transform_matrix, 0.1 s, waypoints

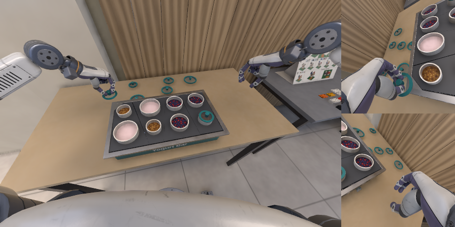R 559 -301 237, 0 1 -100, 82 58 1, 33, tips 15 23 124, 23 71 125, 6 71 125, -10 40 66, -21 39 59. L 514 318 186, 0 1 -100, -77 63 1, 11, tips 15 -33 124, 24 -58 125, 6 -59 125, -10 -41 57, -22 -41 52. Base. Camera 125 5 535, 62 4 -78, 6 -100 0
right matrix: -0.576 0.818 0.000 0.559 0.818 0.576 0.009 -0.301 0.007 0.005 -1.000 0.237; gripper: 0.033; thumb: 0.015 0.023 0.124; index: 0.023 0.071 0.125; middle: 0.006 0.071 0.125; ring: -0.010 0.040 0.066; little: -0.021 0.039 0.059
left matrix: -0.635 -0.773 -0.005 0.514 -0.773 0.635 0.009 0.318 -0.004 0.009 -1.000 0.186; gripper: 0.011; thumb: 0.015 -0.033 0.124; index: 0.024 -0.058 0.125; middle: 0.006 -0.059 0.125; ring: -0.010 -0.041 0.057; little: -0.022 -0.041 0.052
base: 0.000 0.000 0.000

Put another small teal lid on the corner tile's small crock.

right matrix: -0.576 0.818 0.000 0.559 0.818 0.576 0.009 -0.300 0.007 0.005 -1.000 0.236
left matrix: -0.698 -0.716 -0.008 0.470 -0.716 0.698 0.003 0.256 0.003 0.008 -1.000 0.165; gripper: 0.000; thumb: 0.016 -0.047 0.120; index: 0.023 -0.051 0.123; middle: 0.006 -0.053 0.123; ring: -0.010 -0.042 0.056; little: -0.021 -0.041 0.051
